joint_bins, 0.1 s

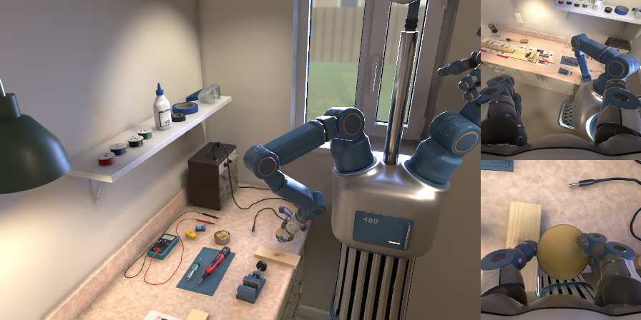R joints 45 84 -11 135 33 -76 121, 84 -360 90, -13 -56 -82, -99 7 12, 57, tips 0 -41 116, 16 29 115, -17 48 118. L joints -54 -29 -30 112 14 68 39, 284 110 788, 19 -82 -55, -96 -28 9, 115, tips 0 72 116, 15 -71 117, -15 -71 117. Torso joints 530. Camera 1314 -53 1001, -84 -34 -42, -36 93 -3

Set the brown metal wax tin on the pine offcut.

122 126 128 125 126 131 120 94 128 128 128 128 128 128 128 128 128 128 128 128 128 128 128 128 255 128 128 128 128 128 128 128 128 128 128
